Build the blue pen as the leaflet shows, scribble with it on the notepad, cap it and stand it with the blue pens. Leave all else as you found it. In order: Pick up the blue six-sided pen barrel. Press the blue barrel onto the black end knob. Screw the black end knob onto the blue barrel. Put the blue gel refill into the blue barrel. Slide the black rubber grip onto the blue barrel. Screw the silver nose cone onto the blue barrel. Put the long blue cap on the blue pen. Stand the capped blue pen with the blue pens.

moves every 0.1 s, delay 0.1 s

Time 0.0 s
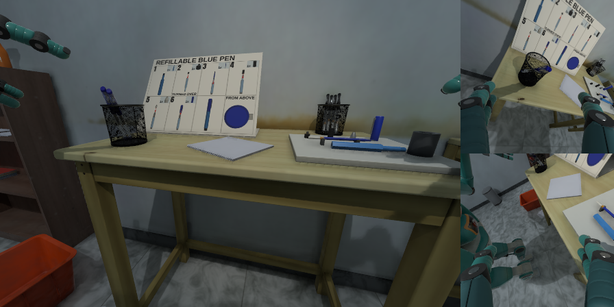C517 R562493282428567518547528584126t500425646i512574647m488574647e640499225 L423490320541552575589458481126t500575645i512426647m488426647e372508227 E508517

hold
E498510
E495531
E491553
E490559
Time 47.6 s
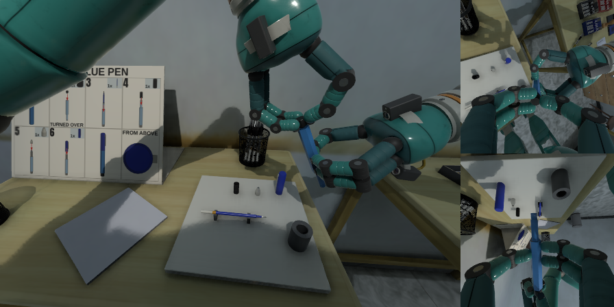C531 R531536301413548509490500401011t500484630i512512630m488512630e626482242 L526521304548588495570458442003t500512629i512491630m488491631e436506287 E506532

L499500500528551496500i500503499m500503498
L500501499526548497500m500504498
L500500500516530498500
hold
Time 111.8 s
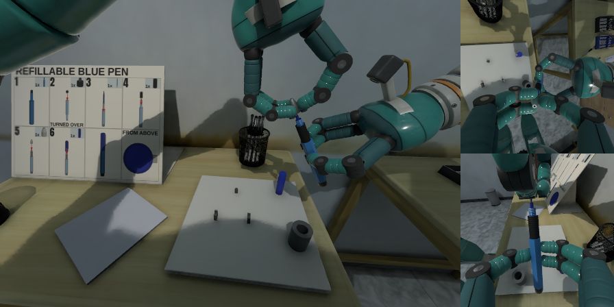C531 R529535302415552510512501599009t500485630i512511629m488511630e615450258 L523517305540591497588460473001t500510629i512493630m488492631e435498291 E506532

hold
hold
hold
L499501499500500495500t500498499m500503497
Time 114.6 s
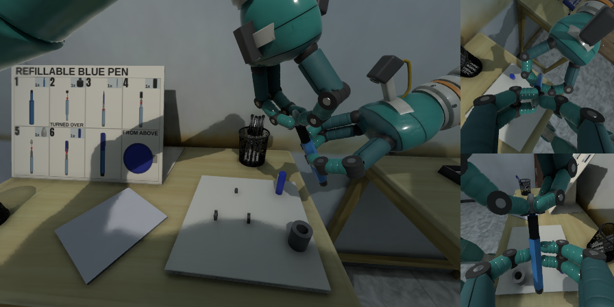C531 R529535302415552510512501599009t500485630i512511629m488511630e615450258 L525520304546589504535486407000t500510629i512493630m488492631e431498291 E506532

L498502500529552498500
L499501500529552498500
L499501500529552497500
L499501501529552497500
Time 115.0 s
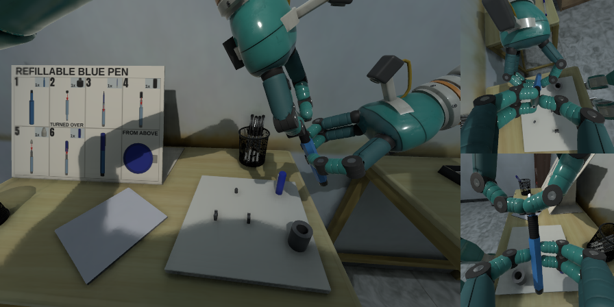C531 R529535302415552510512501599009t500485630i512511629m488511630e615450258 L524521304552585504461528412000t500510629i512493630m488492631e424494291 E506532

L499501502529553497500
L499501502530553497500
L500501501529552497500
L500501502529551497500
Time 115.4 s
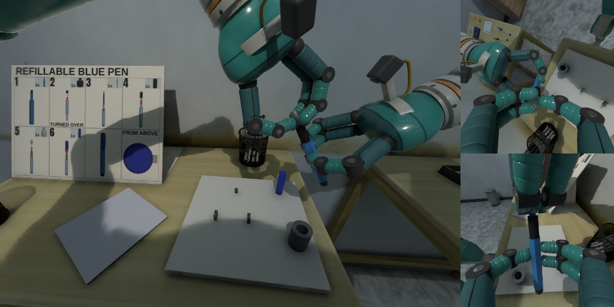C531 R529535302415552510512501599009t500485630i512511629m488511630e615450258 L524521304557582498419556482000t500510629i512493630m488492631e420492291 E506532

L500500502530552497500
L500500502530552497500
L501500502529552497500
L502500501530553498500
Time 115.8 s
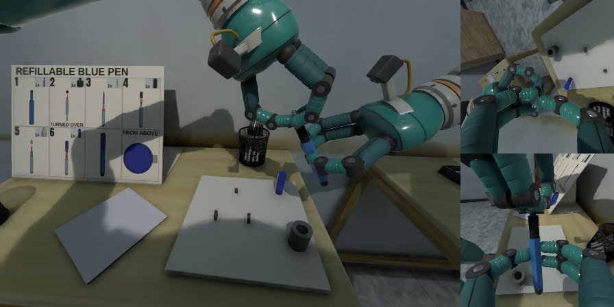C531 R529535302415552510512501599009t500485630i512511629m488511630e615450258 L524521305556582490440549564000t500510629i512493630m488492631e420490292 E506532

L502499500530553498500
L502499500529552497500
L502500500529552497500
L501500500530552497500e508489504
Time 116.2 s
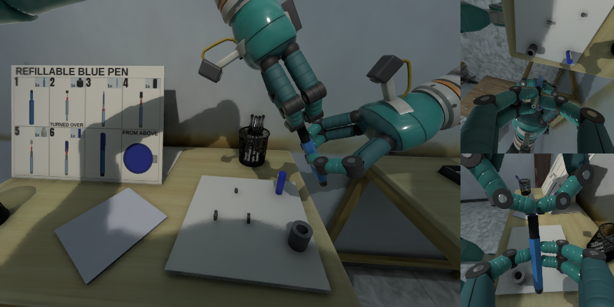C531 R529535302415552510512501599009t500485630i512511629m488511630e614450258 L525521305550586485510511599000t500510629i512493630m488492631e425487294 E506532

L501500500530552497500
L501499500527548497500
L501500499517530498500t500499500i500501500m500501500
L501500499507511499500t500501500i500499500m500499500
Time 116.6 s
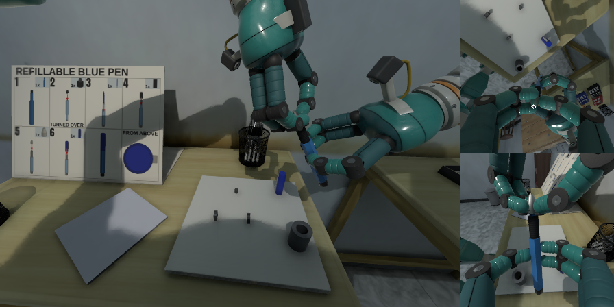C531 R529535302415552510512501599009t500485630i512511629m488511630e614451258 L525521305544589488571474565000t500510629i512493630m488492631e428483295 E506532

L500500500501502500500t500502500i500498500m500498500
Lt500504500i500496500m500496500
Lt500505500i500495500m500495500
Lt500505500i500492500m500493500
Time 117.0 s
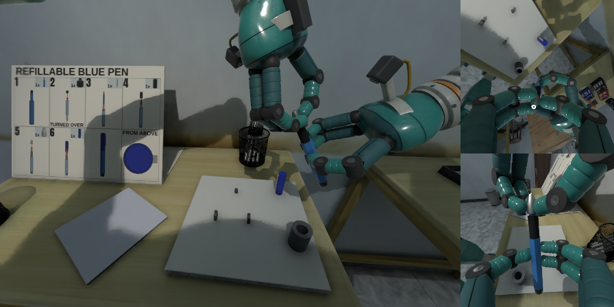C531 R528535302415552510512501599009t500485630i512511629m488511630e614450258 L525521305543589488574472561005t500513629i512491630m488490631e428483295 E506532

Lt500503500i500494500m500495500
Lm500497500
hold
L500500500499496500500
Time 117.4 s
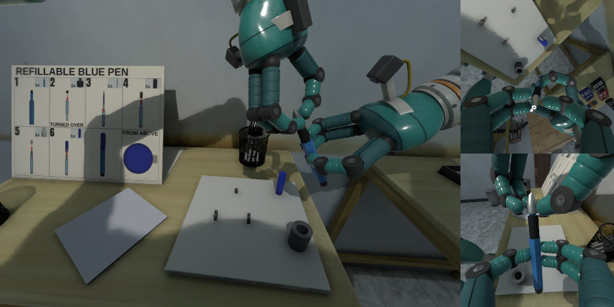C531 R529535302415552510512501599009t500485630i512511629m488511630e614450258 L525521305543589488574472561015t500517629i512484630m488484631e428483295 E506532

L500500500490478502500
L499500500480458504500
L499501500476448504500
L498501501475445504500
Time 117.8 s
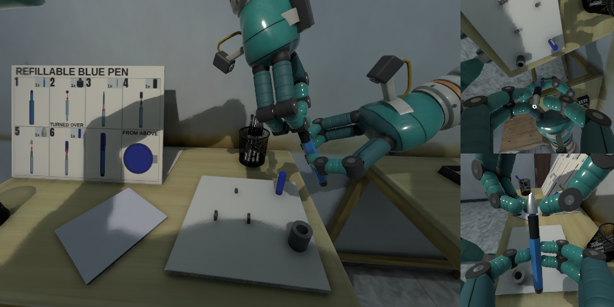C531 R529535302415552510512501599009t500485630i512511629m488511630e614450258 L525521305545589489542489590015t500517629i512484630m488484631e428484295 E506532

L498501500474446504500e495502499
L499501500474446503500
L499500499474446503500
L499500499473446503500
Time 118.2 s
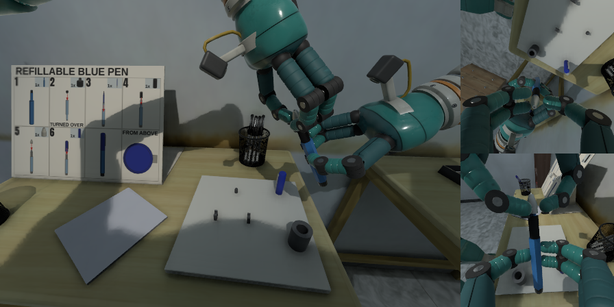C531 R529535302415552510512501599009t500485630i512511629m488511630e615450258 L524521305547588493465526590015t500517629i512484630m488484631e425485294 E506532

L499500499472447502500
L499501498472447501500
L499501498472447502500
L500500499471447503500
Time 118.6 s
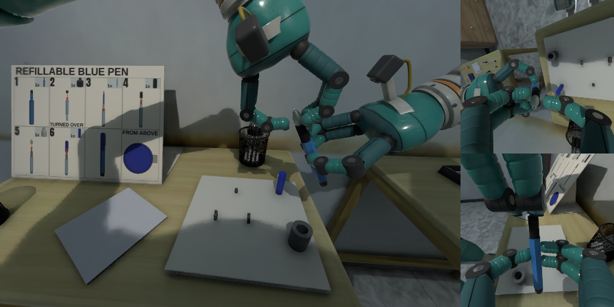C531 R529534302415552510512501599009t500485630i512511629m488511630e615450258 L524521304550587495416549522015t500517629i512484630m488484631e424489293 E506532

L501500499470448503500
L501499499471448503500
L501499499471448503500
L501499499471448502500
